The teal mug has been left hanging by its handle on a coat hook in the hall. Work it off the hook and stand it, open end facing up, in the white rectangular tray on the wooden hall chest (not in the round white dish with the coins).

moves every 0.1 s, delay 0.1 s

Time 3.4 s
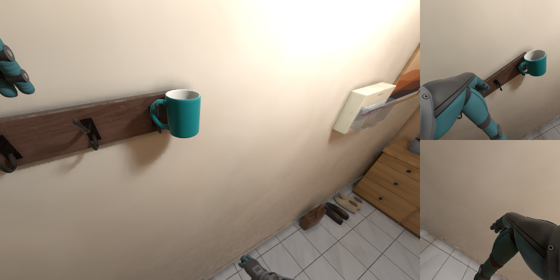C537 R544728305500600500455500589096t515488623i521606624m504606625r487607622e625631253 L451516286499600499546500411096t515512623i521394624m504394625r487393622e416512199

hold
B500496495
B500485483
B500469466
B501454449
B503443437
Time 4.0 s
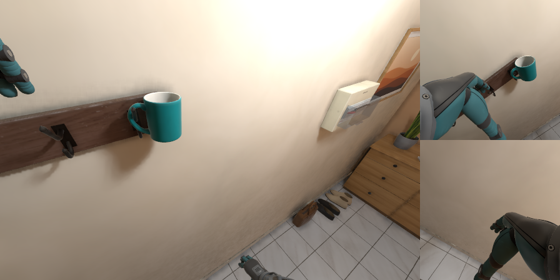C537 R544728305500600500455500589096t515488623i521606624m504606625r487607622e626631253 L451516286499600499546500411096t515512623i521394624m504394625r487393622e416512199

B505438431
B507437430
B510443435
B512452445
B510466459
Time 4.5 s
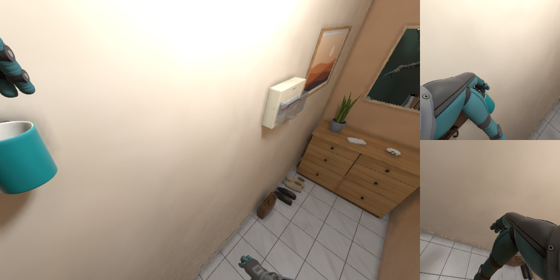C537 R544727305501600500455500589096t515488623i521606624m504606625r487607622e622630254 L451516286499600499546500411096t515512623i521394624m504394625r487393622e414512196

B506481477
hold
hold
hold
hold
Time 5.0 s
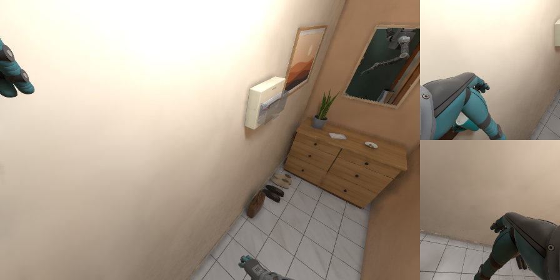C537 R544728305500600500455500589096t515488623i521606624m504606625r487607622e626630253 L451516286499600499546500411096t515512623i521394624m504394625r487393622e416512200

hold
hold
R491492503500501502500 L500495500
R481483506499503505500 L500490500
R469472510498505508500 L500482500
R463466511498505509500 L500479500
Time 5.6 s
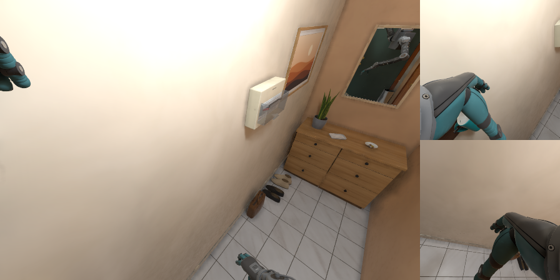C537 R537722307495600499458498591096t515488623i521606624m504606625r487607622e624631254 L451512286499600499546500411096t515512623i521394624m504394625r487393622e417511200

R458462512498506510500 L500476500
R457462513498506510500 L500476500
R457463513498506511500 L500475500
R458463513498506511500e482511510 L500476500
R458463512498506510500 L500476500
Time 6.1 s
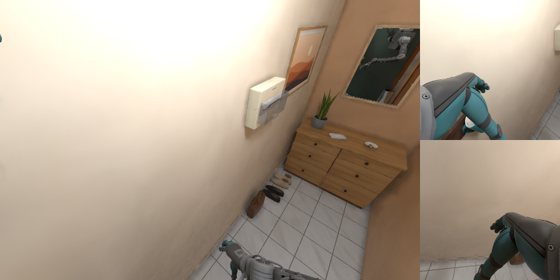C537 R515703314477597497468495595096t515488623i521606624m504606625r487607622e617636258 L451500286499600500546500411096t515512623i521394624m504394625r487393622e426508203

R458462513498506510500 L500477500
R458462512498506511500 L500480501
R458463512498506511500 L500486501499500500500
R458463512498506510500 L500492500
R457463512498506510500
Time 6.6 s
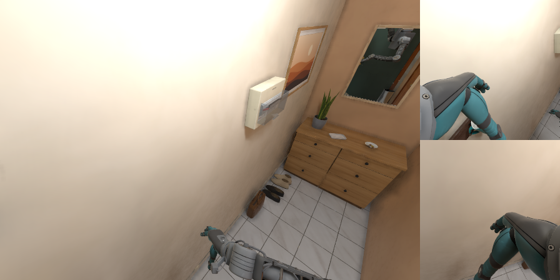C537 R494684320459591497479494598096t515488623i521606624m504606625r487607622e603644262 L451491286499600499545499411096t515512623i521394624m504394625r487393622e434506206

R458463512498506510500e464510510
R458463511498506511500e463508510
R459461511498506511500
R459461510498506510500
R460460508498506510500
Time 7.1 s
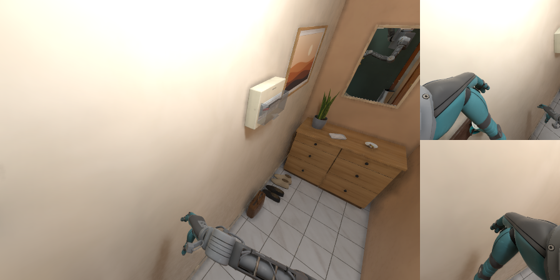C537 R472665326444583499491495599096t515488623i521606624m504606625r487607622e584648267 L451491285499600499546500411096t515512623i521394624m504394625r487393622e434506206

R461458506498506510500
R464456503498506510500
R466453500498505509500e462496508
R471452494498505508500e467493510
R475449490499504507500e474487518
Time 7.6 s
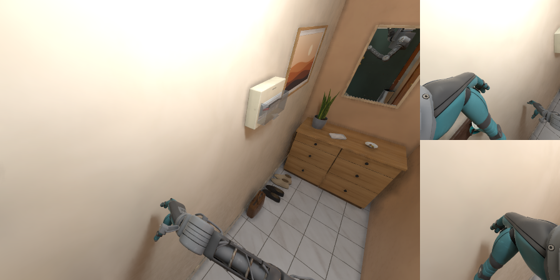C537 R454642327431572503501497600096t515488623i521606624m504606625r487607622e564647271 L451491285499600499546500411096t515512623i521394624m504394625r487393622e434506206

R479448486499504507500e480482524
R482447484499503506500e485475532
R485447481499503506500e484473531
R487447479499503505500e483471530
R488447477499503505500e480469528
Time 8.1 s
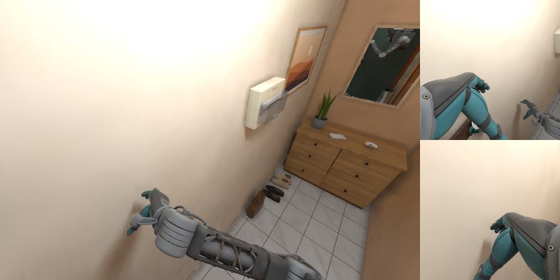C537 R446618320424565506507499600096t515488623i521606624m504606625r487607622e557639282 L451491285499600499546500411096t515512623i521394624m504394625r487393622e434506206

R489447477499502504500e481462530
R490447477499502504500e482456531
R490448477499502504500e483449531
R490448477499502504500e482446527
R490447476499502504500e482442523
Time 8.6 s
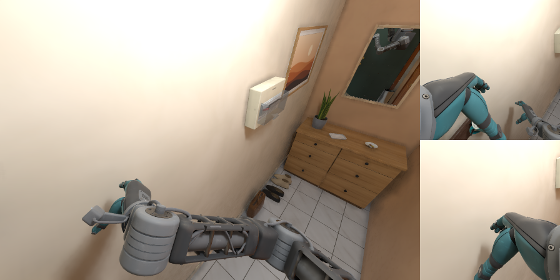C537 R439589308420559509512502599096t515488623i521606624m504606625r487607622e546613299 L451491285499600499546500411096t515512623i521394624m504394625r487393622e434506206

R490447476499502504500e482439518
R490448477499502504500e484435514
R490447477499502504500e484435508
R491447476499502505500e486433503
R491447476499502505500e490432498
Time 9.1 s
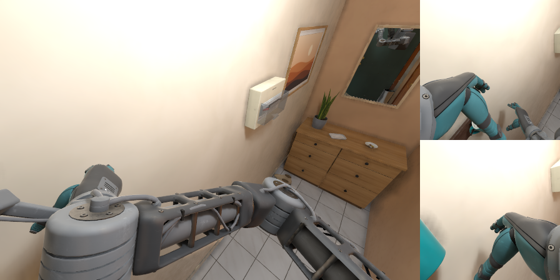C537 R434562296416552512516504599096t515488623i521606624m504606625r487607622e537581305 L451491285499600499546500411096t515512623i521394624m504394625r487393622e434506206

R491448477499503504500e491431492
R490447477499503504500e489437486
R490449477499502504500e491442482
R492458481499501504500e492458483
R495469486499501503500
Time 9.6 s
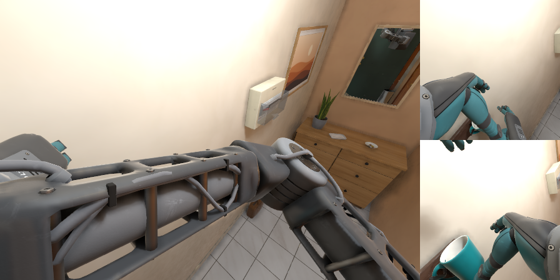C537 R429537285413546515520507598096t515488623i521606624m504606625r487607622e533551299 L451491285499600499546500411096t515512623i521394624m504394625r487393622e434506206

R497483493
L500500500
hold
hold
hold
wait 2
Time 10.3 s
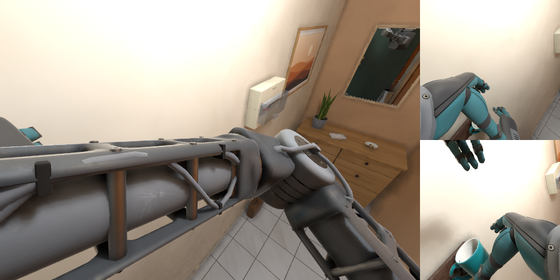C537 R428532283412545515521508598096t515488623i521606624m504606625r487607622e531549297 L451490285499600499546500411096t515512623i521394624m504394625r487393622e434506206

L499500500
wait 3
R493504501
R485508503499499500500
R477513505
R473515506499498501500
R473515505499499501500e487505494
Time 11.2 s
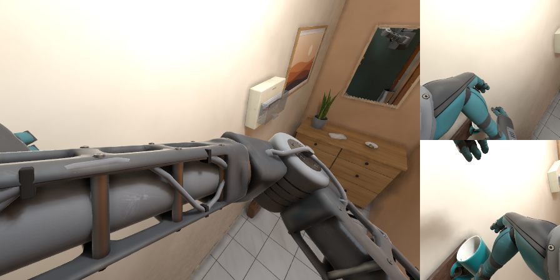C537 R422536285412545514520509598096t515488623i521606624m504606625r487607622e527552295 L450490286499600499546500411096t515512623i521394624m504394625r487393622e434506206

R475513503e491497493
R477511502e493489491
R478511502e494489491
R482509503e495491492
R487507502e497493494
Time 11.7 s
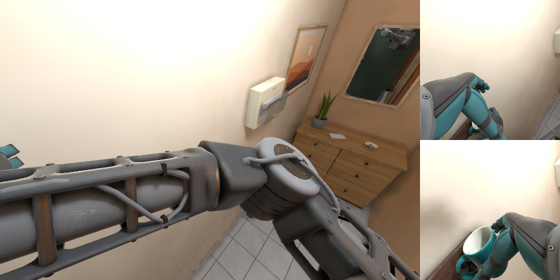C537 R411542286412545513519510598096t515488623i521606624m504606625r487607622e524549292 L451491285499600499546500411096t515512623i521394624m504394625r487393622e434506206

R493504501
hold
hold
Rt500505501i500495501m500495500r500495500
hold
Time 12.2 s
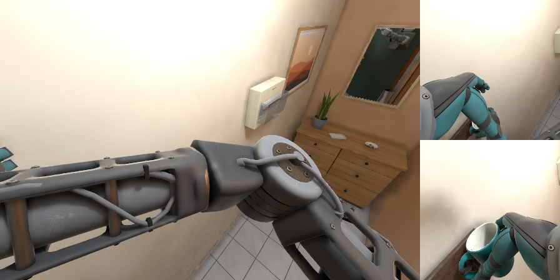C537 R407543287411545512519510598096t515489623i521604625m504605625r488605622e523547290 L451491286499600499546500411096t515512623i521394624m504394625r487393622e434506206

Rt500505501i500493501m500495500r500495500
Rt500506500i500494500m500495500r500495500
Rt500506500i500495500m500495500r500495500
Rt500505500i500496500m500495500r500495500
Rt500505500i500495500m500495500r500495500
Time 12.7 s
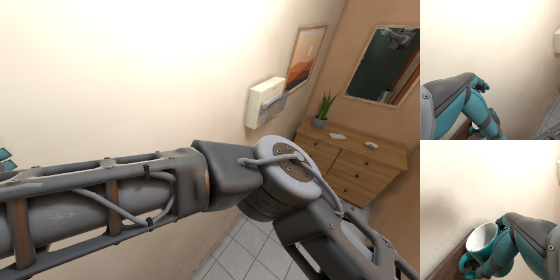C537 R407543287411545512519510598082t515499624i521595625m504597625r488597622e523547291 L451491285499600499546500411096t515512623i521394624m504394625r487393622e434506206

Rt500506500m500495500r500495500
Rt500506500i500496500m500495500r500495500
Rt500505500i500501500m500495500r500495500
Rt499500500m500495500r500495500
Rt500512500i500493500m500497500r500499500
Rt501525499i500486500m500494500r500497500
Rt502536496i500481500m500491499r500496500
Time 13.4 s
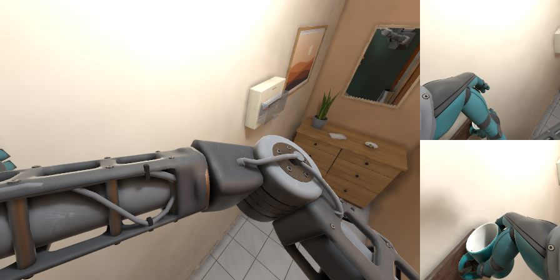C537 R407543287411545512519510598071t515504624i521590625m504591625r487591621e523547291 L450491285499600499546500411096t515512623i521394624m504394625r487393622e434506206

Rr500495500
Rt502535495i499481499m500489499
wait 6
R499500500
hold
hold
R499496497e499494497
R499492494e500488494
R500487491e502482492
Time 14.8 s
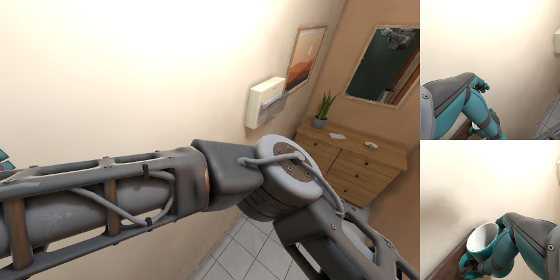C537 R407543286412545512519510598070t515505625i521590625m503591625r487590621e523547290 L451491285499600499546500411096t515512623i521394624m504394625r487393622e434506206

R504485491e506478492
R507483491e508477492
R509482491e506486495
R511482490
R513484489
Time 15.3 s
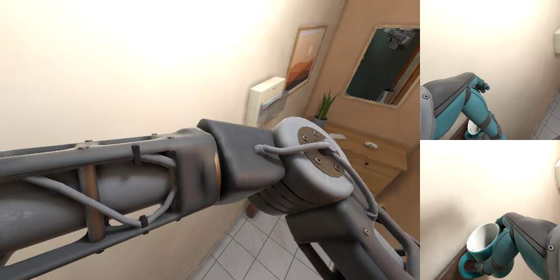C537 R410534281411545512519510598070t515505625i521590625m503591625r487590621e525537287 L450491286499600499546500411096t515512623i521394624m504394625r487393622e434506206

R518489485
R522496483500499500500
R526513491500496500500
R527531504501493499500
R527544515501491499500e536525535
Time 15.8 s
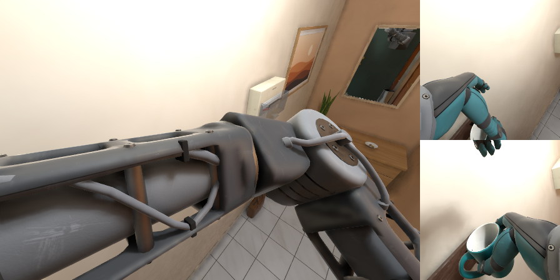C537 R421537276411545509514509599070t515505625i521590625m503591625r487590621e533539293 L450491285499600499546500411096t515512623i521394624m504394625r487393622e434506206

R526548518502490499500e539528533
R526549521502490500500e543531531
R526550520502490500500t501534495r501494500e543534527
R526549521501490499500e545534523
R526549520501489499500e546536518
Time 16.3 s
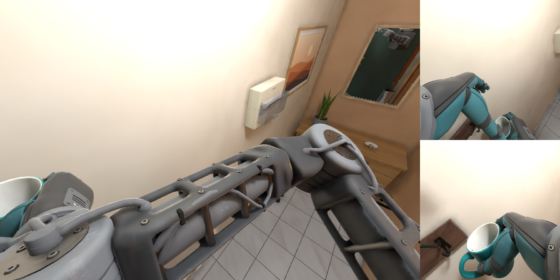C537 R434562285411545495497506600070t515505624i521590625m503591625r487590621e554555307 L451491285499600499546500411096t515512623i521394624m504394625r487393622e434506206

R526548521502489499500e548534513
R526549520502490500500e549534509
R525548520502490500500e547532504
R525549520501490499500e547529500
R526549521502490499500e546527496
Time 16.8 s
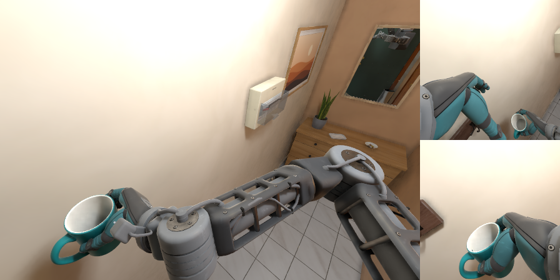C537 R447587294414546480479503598070t515505624i521590625m503591625r487590621e578571311 L450491286499600499546500411096t515512623i521394624m504394625r487393622e434506206

R526549521502490500500e547524493
R526549520502489500500
R525547520501490499500
R521538517501492499500
R515528512501494500500
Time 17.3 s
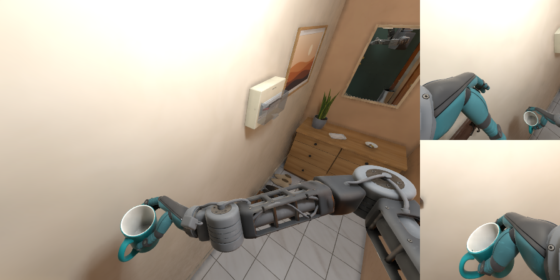C537 R459608302418548468464500593070t514505624i521590625m503591625r487590621e595581307 L451490285499600499546500411096t515512623i521394624m504394625r487393622e434506206

R508515506
hold
hold
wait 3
B500498500
B502493498
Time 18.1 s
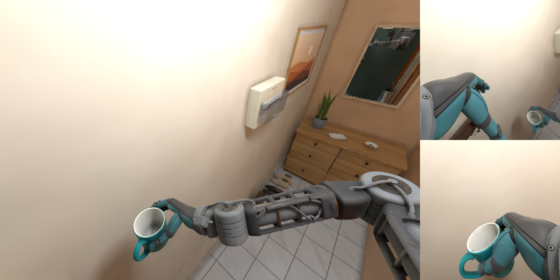C537 R462614304419548465460500592070t514505624i521590625m503591625r487590621e600584305 L451490285499600499546500411096t515512623i521394624m504394625r487393622e434506206

B505487496
B507481494
B509475493
B511469492
B514464490
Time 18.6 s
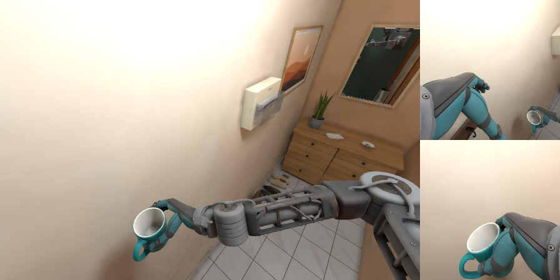C537 R462614304419548465460500592070t514505624i521590625m503591625r487590621e601584306 L451490286499600499546500411096t515512623i521394624m504394625r487393622e436506208

B516460489
B518455487
B520451486
B522446484
B524443484
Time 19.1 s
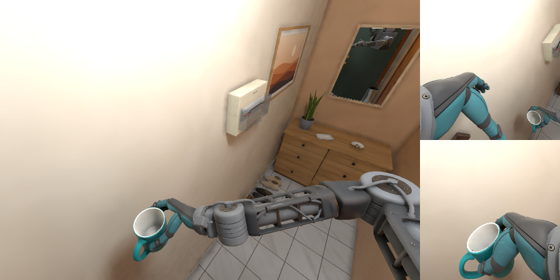C537 R462614304419548465460500592070t514505624i521590625m503591625r487590621e600584305 L451490286499600499546499411096t515512623i521394624m504394625r487393622e434506206

B526440483
B529437482
B531434481
L500500500 B533432480
Rt503534495m501490499 B534431480
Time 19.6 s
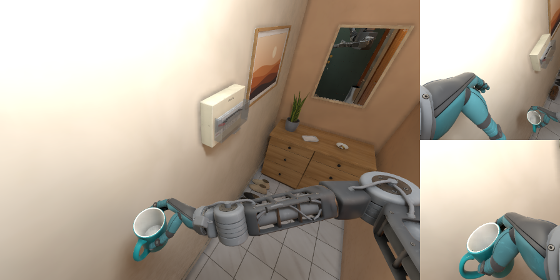C537 R462614304419548465460500592070t514505624i521590625m503591625r487590621e603584308 L451490286499600499546500411096t515512623i521394624m504394625r487393622e437506210

B536431479
B538430479
B539430479
B540430479
B541431479
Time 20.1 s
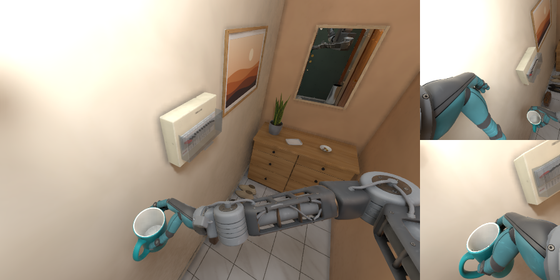C537 R462614304419548465460500592070t515505624i521590625m504591625r487590621e603584308 L451490285499600499546499411096t515512623i521394624m504394625r487393622e436506210

B542433479
B542435480
B541437480
B541439481
B541442481
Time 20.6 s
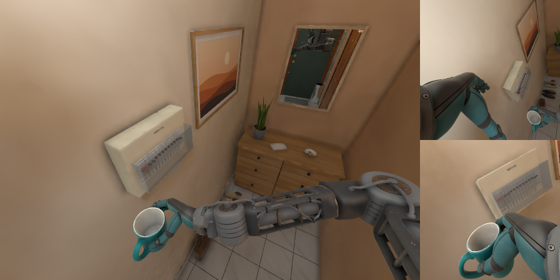C537 R462614304419548465460500592070t515505624i521590625m504591625r487590621e600584305 L450490285499600499546499411096t515512623i521394624m504394625r487393622e434506206

B539445482
B537449483
B536453485
B534457486
B531460487
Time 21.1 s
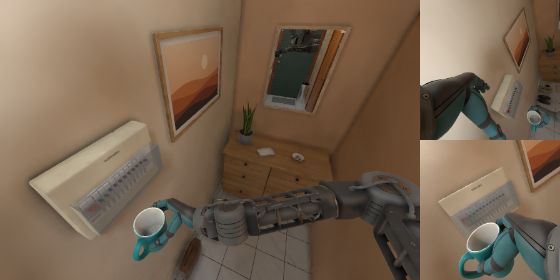C537 R462614305419548465460500592070t515505624i521590625m504591625r487590621e600584305 L450490285499600499546500411096t515512623i521394624m504394625r487393622e434506206

B528465488
B526469489
B522474490
B518478492
B515483494
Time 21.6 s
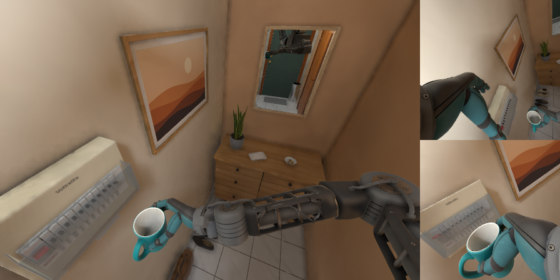C537 R462614305419548465460500592070t515505624i521590625m504591625r487590621e601584306 L450490285499600499546500411096t515512623i521394624m504394625r487393622e435506208

B511488496
B507492497
hold
B503497499
B505494499
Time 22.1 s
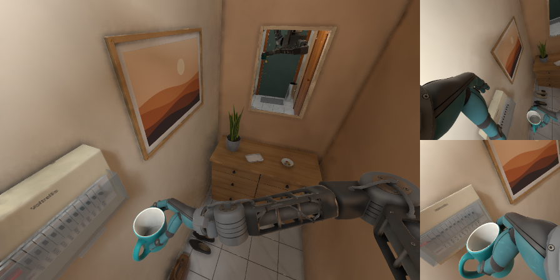C537 R462614305419548465460500592070t515505624i521590625m504591625r487590621e600584305 L450490285499600499546500411096t515512623i521394624m504394625r487393622e434506206

B509489497
B514485495
B518480493
B522475492
B526472491
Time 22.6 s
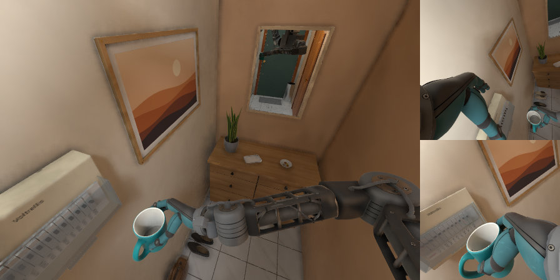C537 R462614304419548465460500592070t515505624i521590625m504591625r487590621e601584307 L450490285499600499546500411096t515512623i521394624m504394625r487393622e435506208

B530468490
B533464488
B537461487
B540459486
B543456486
